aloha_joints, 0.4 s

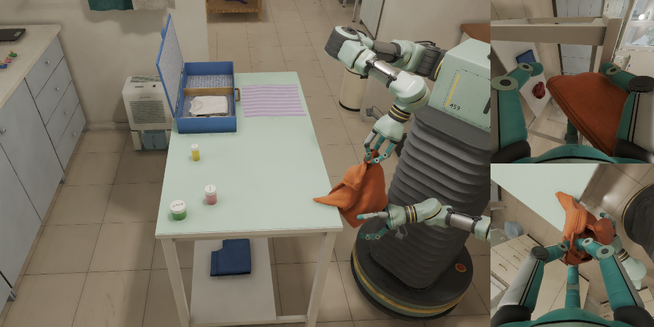R joints 110 27 -102 124 -130 106 101, 459 -111 1040, 36 -12 -93, -72 59 -36, 3, tips 0 -7 147, 11 5 148, -6 6 148. L joints 44 23 -102 98 -35 -49 -36, 472 -81 773, 69 -68 -26, 51 20 83, 98, tips 0 57 147, 49 -29 147, -49 -29 147. Torso joints 375. Base. Camera 1381 354 1855, -49 -57 -66, -76 65 -1
[0.768, 0.408, -1.772, 1.714, -0.603, -0.849, -0.620, 0.69, 0.000, 0.057, 0.147, 0.049, -0.029, 0.147, -0.049, -0.029, 0.147, 1.922, 0.472, -1.776, 2.170, -2.277, 1.852, 1.763, 0.02, 0.000, -0.007, 0.147, 0.011, 0.005, 0.148, -0.006, 0.006, 0.148, 0.375, 0.000, 0.000, 0.000]

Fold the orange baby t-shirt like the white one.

[0.766, 0.403, -1.772, 1.716, -0.597, -0.855, -0.626, 0.59, 0.000, 0.051, 0.147, 0.043, -0.025, 0.147, -0.043, -0.024, 0.147, 1.922, 0.473, -1.775, 2.170, -2.276, 1.852, 1.763, 0.31, 0.000, 0.023, 0.124, -0.027, -0.016, 0.111, 0.031, -0.017, 0.109, 0.375, 0.000, 0.000, 0.000]
